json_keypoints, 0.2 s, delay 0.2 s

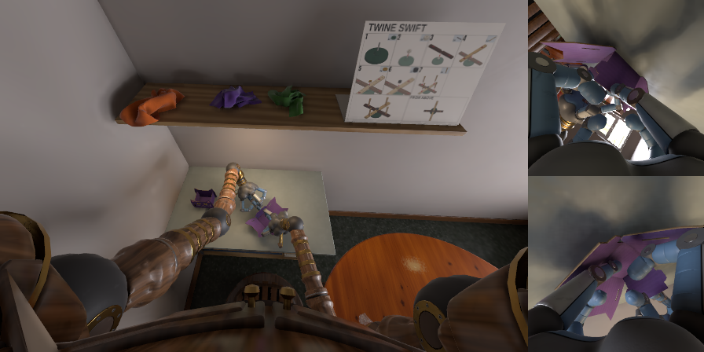R 499 -17 817, 35 37 -86, 58 63 51, 14, tips 0 1 178, 35 0 132, 0 34 132, -35 0 132. L 567 58 868, -52 -55 -66, 46 47 -75, 15, tips 0 0 178, 34 0 132, 0 -34 132, -34 0 132. Base. Camera 107 4 1850, 58 3 -81, 5 -100 0
{"right": {"points": [457.1, -62.1, 919.9, 488.6, -28.0, 808.0, 508.4, -6.6, 825.2], "thumb": [0.0, 0.9, 178.0], "index": [34.5, 0.2, 132.5], "middle": [0.2, 34.4, 132.3], "ring": [-34.5, -0.3, 132.2]}, "left": {"points": [629.2, 123.5, 946.7, 575.1, 66.2, 854.5, 559.1, 49.5, 881.0], "thumb": [0.0, 0.4, 178.4], "index": [33.9, 0.0, 132.3], "middle": [0.1, -34.4, 131.7], "ring": [-34.5, 0.1, 132.2]}, "base": [0.0, 0.0, 0.000]}

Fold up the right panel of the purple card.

{"right": {"points": [457.0, -61.6, 915.2, 482.6, -33.5, 798.5, 512.9, -0.7, 824.5], "thumb": [0.0, -16.8, 186.4], "index": [34.6, 0.2, 132.4], "middle": [0.2, 34.5, 132.2], "ring": [-34.1, -0.3, 132.5]}, "left": {"points": [632.1, 126.5, 951.3, 584.6, 76.6, 851.3, 566.3, 57.4, 876.2], "thumb": [0.0, 1.3, 178.9], "index": [34.0, 0.0, 132.2], "middle": [0.1, -34.5, 131.6], "ring": [-34.6, 0.1, 132.1]}, "base": [0.1, 0.1, 0.000]}
